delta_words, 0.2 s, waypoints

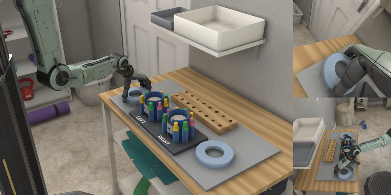R -88 824 1446, -1 100 -1, 61 1 80, 115, tips 21 -22 144, 28 132 143, 5 132 149, -16 128 145. Base. Camera 857, -2 51 86, 100 4 0

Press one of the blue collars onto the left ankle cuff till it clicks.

R right 3 up 31 near 4 cw 1t492533505i498482505m502470502r501491502 B500500500
